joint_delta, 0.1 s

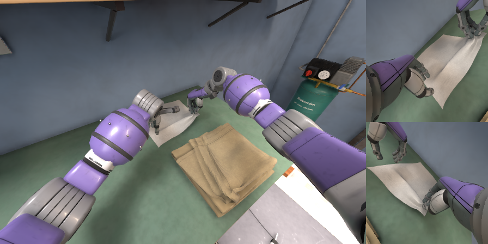R joints 86 31 -39 54 69 -65 -34, 680 -249 68, 1 0 -100, 79 62 1, 0, tips 16 43 123, 21 58 126, 3 54 125, -13 49 122. L joints 80 -1 -50 70 12 -81 47, 631 -54 61, 0 0 -100, -100 1 0, 32, tips 15 -24 125, 21 -70 126, 4 -70 125, -12 -71 122. Torso joints 410. Base. Head -18 42. Camera 173 -26 497, 71 -23 -67, -31 -95 0

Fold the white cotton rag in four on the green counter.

Rt503528485i498476489m501490495r500500500 L506491489483481485552508t500504500i500497500m500495500r500497500 B500500500 E500499
